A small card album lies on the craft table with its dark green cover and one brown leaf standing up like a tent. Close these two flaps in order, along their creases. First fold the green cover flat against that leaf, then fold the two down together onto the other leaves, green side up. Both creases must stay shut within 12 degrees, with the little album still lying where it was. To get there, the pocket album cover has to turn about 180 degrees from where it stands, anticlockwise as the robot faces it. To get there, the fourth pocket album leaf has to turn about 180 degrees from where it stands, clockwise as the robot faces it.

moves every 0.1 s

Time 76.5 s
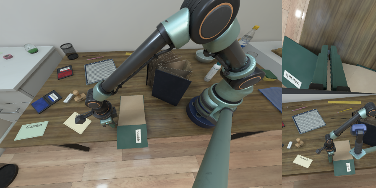C554 R465618289500600500466500594005

R500482508500502500500
R500482510500503499500
R499482512500503499500
R499484514500503500500
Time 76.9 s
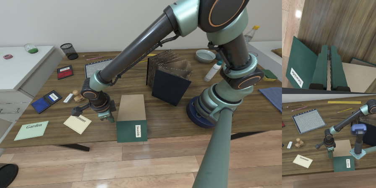C554 R465610293500600500469500595005

R500487516500503500500
R500490516500504500500
R499493516500504500500
R499496516500504500500
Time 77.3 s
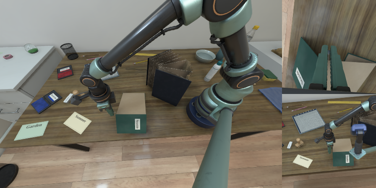C554 R465606300500600500474500597005

R500498514500503500500
R500499511500502500500
R500499508500502500500
R499500505
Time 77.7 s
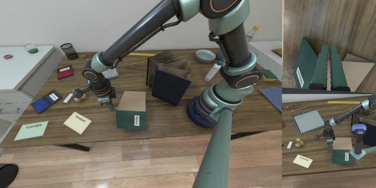C554 R465605305500600500478500598005

R500500502
hold
hold
R499498498
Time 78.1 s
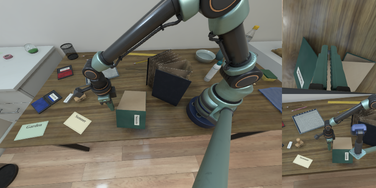C554 R465605305500600500478500598005

R499497495500499500500
R499496492500498500500
R499495490500498500500
R499494489500498500500
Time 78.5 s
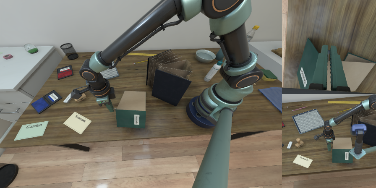C554 R464604302500600500477500597005

R499495489500497500500
R499496491
R499497493500498500500
R499498495
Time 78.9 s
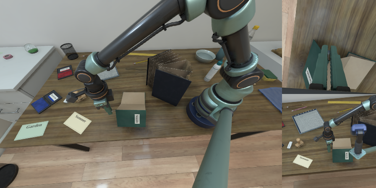C554 R464602298500600500473500596005

R500498497
R500499499
hold
hold
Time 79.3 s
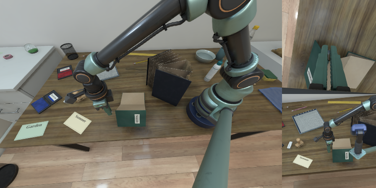C554 R464601298500600500473500596005

hold
R500500503
R500500506500501500500
R499500509500502500500
